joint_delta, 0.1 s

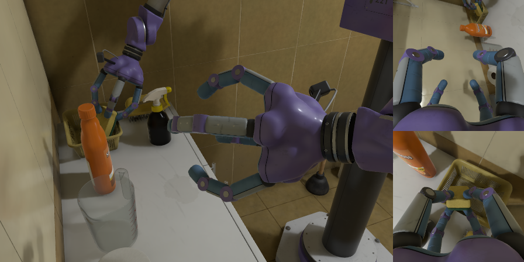R joints -65 147 76 61 18 -158, 755 -500 109, 62 13 -78, -38 -82 -43, 38, tips 0 -28 179, 29 0 180, -1 29 180, -29 0 180. L joints 53 4 62 99 -97 21, 822 64 373, 34 -89 -30, -80 -11 -59, 100, tips 0 60 179, 59 0 179, 0 -60 179, -60 0 179. Camera 1081 394 674, -49 -65 -58, -79 61 -2

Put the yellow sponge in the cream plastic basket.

R498503498509497493512t500491499i508500499m501508499r492500499 L500500500500500500501t500500500i500500500m500499500r500500500
